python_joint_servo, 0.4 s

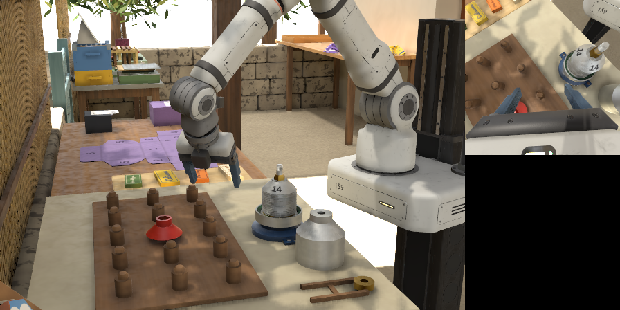R joints -2 36 98 -18 71 -28, 529 -50 127, -39 -31 -87, -64 77 1, 89. Torso joints 509. Camera 1128 961 511, -52 -81 -27, -84 54 -1
arm.servo_j([-0.035, 0.624, 1.719, -0.318, 1.244, -0.486])
arm.gripper.move(0.089)
torso.move(0.509)

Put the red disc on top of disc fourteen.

arm.servo_j([0.017, 0.867, 1.372, -0.333, 1.326, -0.547])
